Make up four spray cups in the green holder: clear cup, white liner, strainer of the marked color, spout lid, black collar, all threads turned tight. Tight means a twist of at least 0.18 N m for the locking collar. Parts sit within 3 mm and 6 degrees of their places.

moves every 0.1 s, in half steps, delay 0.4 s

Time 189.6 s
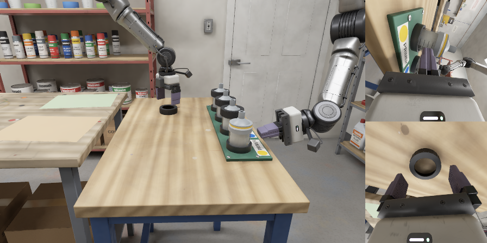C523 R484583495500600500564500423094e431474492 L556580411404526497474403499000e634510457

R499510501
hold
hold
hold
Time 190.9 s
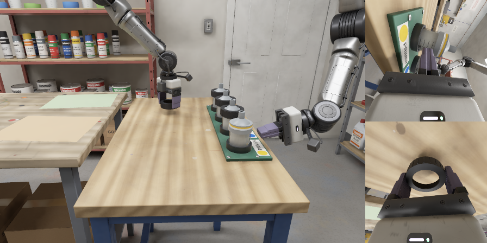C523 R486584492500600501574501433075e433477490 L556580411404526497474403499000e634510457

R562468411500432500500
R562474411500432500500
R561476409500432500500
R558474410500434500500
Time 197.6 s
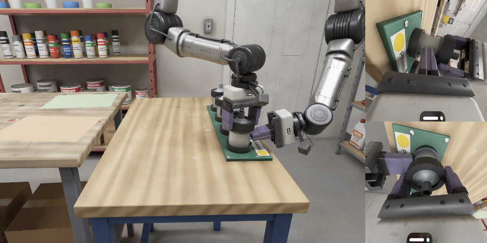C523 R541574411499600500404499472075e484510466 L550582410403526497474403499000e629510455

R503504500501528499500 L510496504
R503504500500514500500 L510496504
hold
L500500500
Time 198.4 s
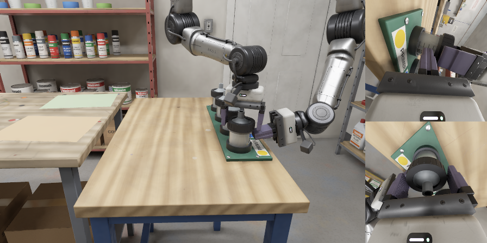C523 R542574411500600500407500537087e499510478 L551581410403526497474403499000e631510456

hold
R500500500500476500500
R500500500500450500500
R499500499500420500500
R499500499500398500500
R499500499500388500500
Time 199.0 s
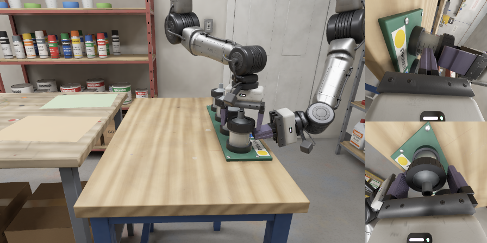C523 R542574411500600500407500537087e499509478 L551581410403526497474403499000e631510456

R499500499501386499500
R501500499501386499500
R500500500500386500500
R500500500500386500500
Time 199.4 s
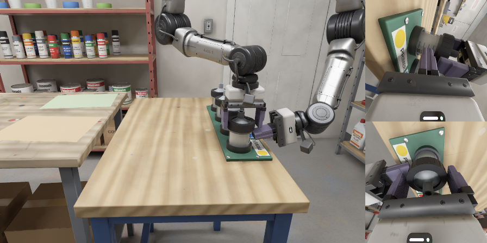C523 R542574411500600500401500485087e489510471 L551581410403526497474403499000e631510456

R499498499500386500500
R499498499500384500500
R500500500501384501500
R500500500503386500500
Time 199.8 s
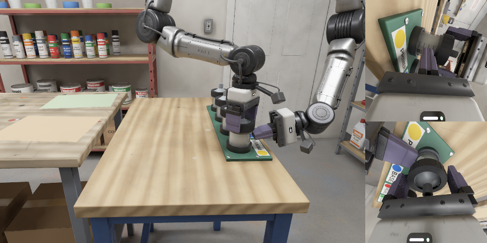C523 R542574411500600500444500417087e477509457 L551581410403526497474403499000e631510456

R501500499501386499500
R500498497500386500500
R500500500500386500500
R500500500500386500500
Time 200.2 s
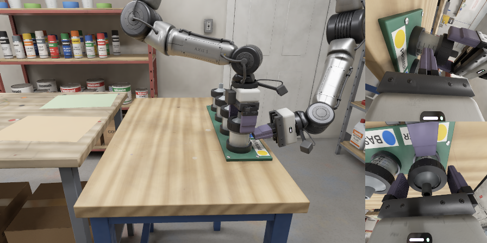C523 R542574411499600500523500403087e470505442 L551581410403526497474403499000e631510456

R500500500501386499500
R501498499501386499500
R500498497500386500500
R500498500500384500500
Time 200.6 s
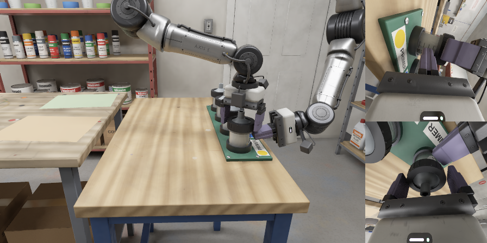C523 R542574411499600499587500451087e467500428 L551581410403526497474403499000e631510456

R500500500500384500500
R501500499501386501500
R501500499501390501482
R501498499500408500500
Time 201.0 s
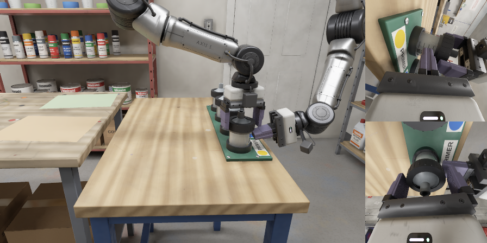C523 R542574410500600499595500531087e467494414 L551581410403526497474403499000e631510456

R499498499500434500500
R499500501500464500500 L496502499
L490504499
L487504499
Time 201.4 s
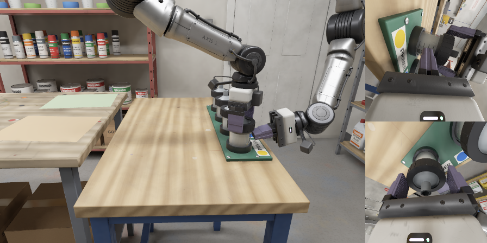C523 R542574410500600500542500591087e472486401 L551581410403526497474403499000e630510456

R500504500 L487504499
L490504499
hold
hold
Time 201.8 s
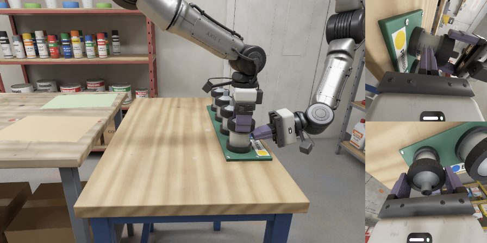C523 R542574410500600499511501599075e474483397 L550582410403526497474403499000e629510455

R501504501500522500500 L489504501
R503504500500548500500
R503504500501578499500 L487504499
R503504500501598499500
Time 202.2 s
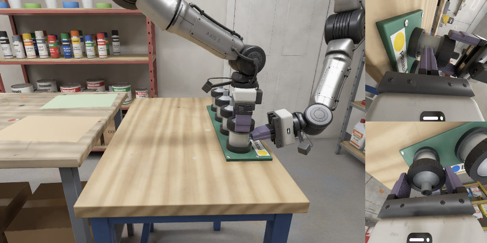C523 R541574410500600499511501599075e474483397 L550582410403525497475403499000e628510455

R504504501499610499500 L489504501
R503504500499612499500
R503504500500612497500
R503504500501612499500
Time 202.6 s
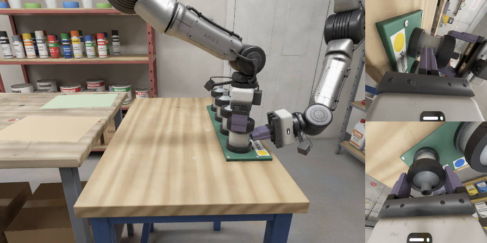C523 R541574410500600500541500591075e471486401 L549582410403525497475403499000e628510455

R503504500500614500500e496536570
R503504500499614499500
R503504500499612499500
R503504500500612500500
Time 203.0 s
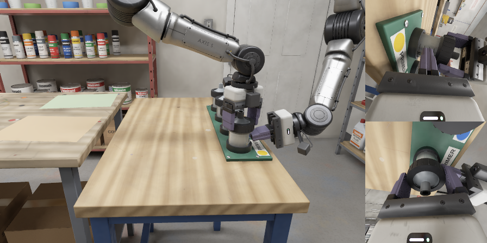C523 R541574410500600499593501537075e467493413 L549582410403525497475403499000e628510455

R503504500501612499500
R503504500500614497500
R503504500499612499500
R503504500499612499500
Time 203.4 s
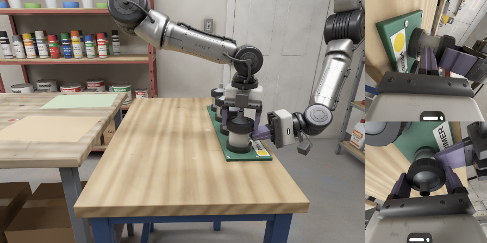C523 R541574410499600500591501459075e467499426 L549582410403525497475403499000e628510455

R503504500499612499500
R503504500499614499500
R503504500499614499500
R503504500499612499500
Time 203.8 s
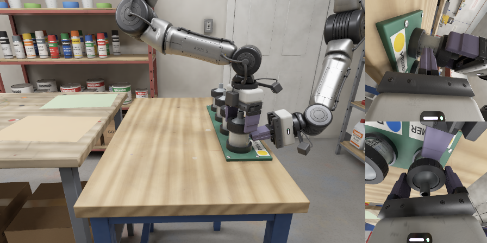C523 R541574410499600500535501406075e469504439 L549582410403525497475403499000e628510455

R503504500500612500500
R503504500500612500500
R501504501500614500500
R501504501499610499500
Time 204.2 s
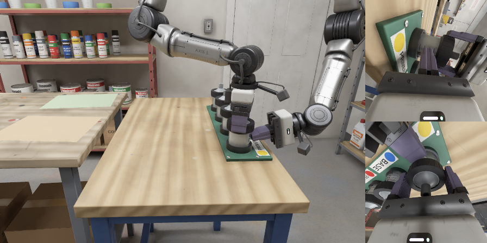C523 R541574410500600501458500409075e475508453 L549582410403525497475403499000e628510455

R501504501499598499500
R501504501500584500500
R503502500500566500500
R503502503500550500500
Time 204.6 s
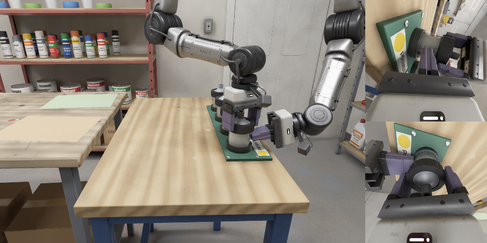C523 R541574410500600501406500466075e486510467 L549582410403525497475403499000e628510455

R503504506500530497500
hold
hold
hold
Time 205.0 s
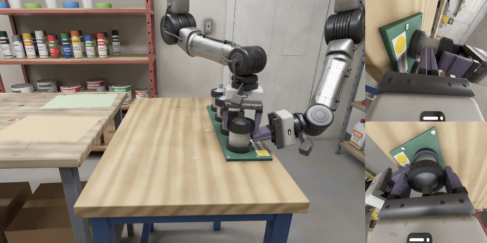C523 R541575410499600500403499524074e497510476 L550582409403526497474403499000e628510455

R504502501 L501498517
R506500500501504499520 L515496516
R504500501500504500500 L526492513
L534490498
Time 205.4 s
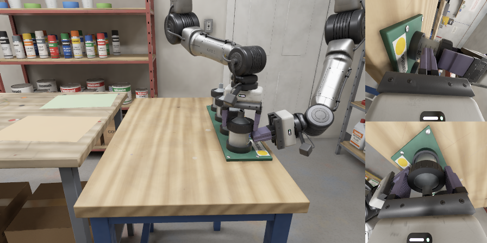C523 R541575410500600500406500535074e499510478 L550582408403526496474403499000e628510454

R501498501 L524494500
hold
hold
hold
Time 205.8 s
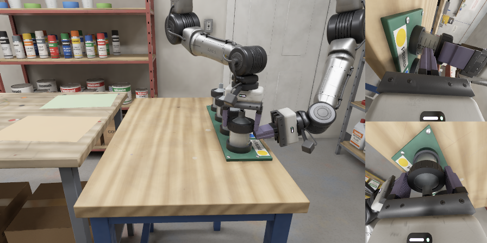C523 R542574410499600500407500536074e500510477 L553581410403526497474403499000e631510456

R500502500
hold
hold
hold
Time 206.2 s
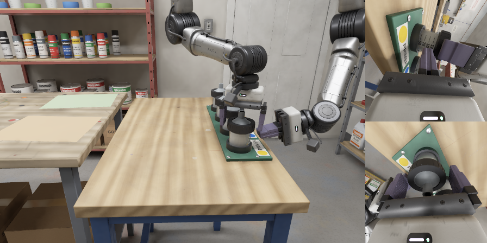C523 R542574410500600500407500537094e500510478 L555580410403526497474403499000e634510457

R500486500 L511494499e518498498
R497468500 L524484500500500500540
R497446500 L543470501500500500540
R492432500 L550458502501500501540
R482422499 L554448500500500500540
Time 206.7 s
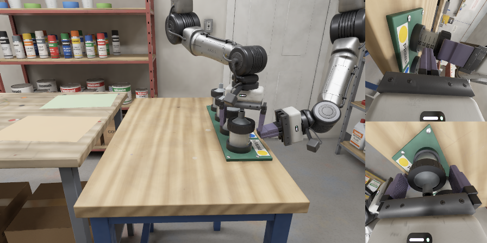C523 R542574410500600500407500537094e500510478 L555580410403526497474403499000e634510457

R472418498e476498505 L554440500500500500540
R457422499 L550434502500500500540
R448430498 L545434501500500503540
R448446498 L537440501500500503540
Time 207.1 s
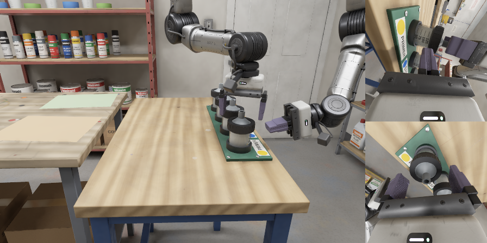C523 R541564410500600500407500537094e499509480 L562575411403526497474403499003e644507460

R452462499 L528450502500500500540
R462476500 L518464501500500500540e535480500
R473486500 L511478499499500501537
R486494498 L506488500
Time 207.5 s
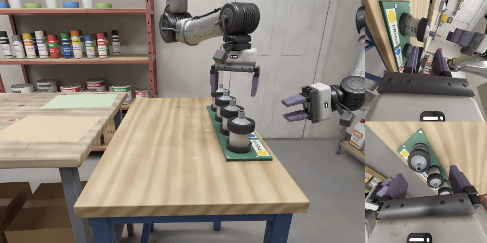C523 R533548410500600500407500537094e494509481 L573561411403526497474403499039e659501464

hold
hold
hold
hold
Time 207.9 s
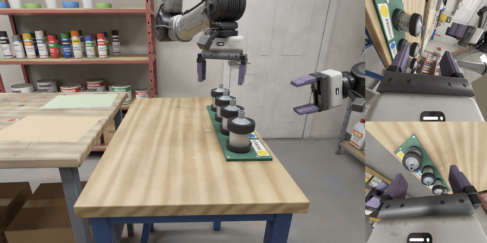C523 R525542409500600500407500537094e489508482 L577553411403526497474403499075e666497465

hold
hold
hold
hold
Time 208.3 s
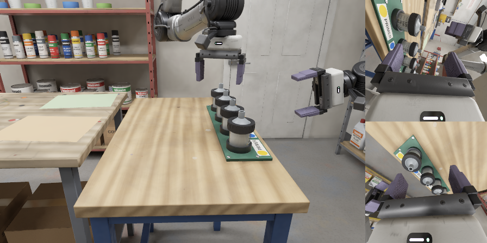C523 R524542409500600500407500537094e489508482 L578553411403525497475403500094e667497465

hold
hold
hold
hold
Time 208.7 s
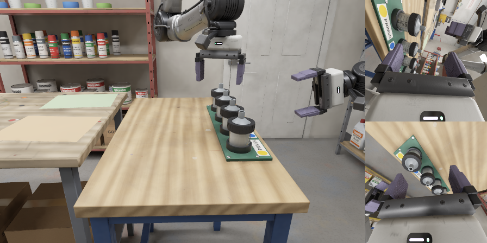C523 R524542409500600500407500537094e489508482 L578553411403525497475403500094e667497465

hold
hold
hold
hold
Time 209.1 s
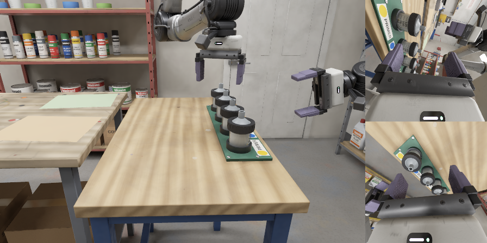C523 R524542409500600500407500537094e489508482 L578553411403525497475403500094e667497465

done
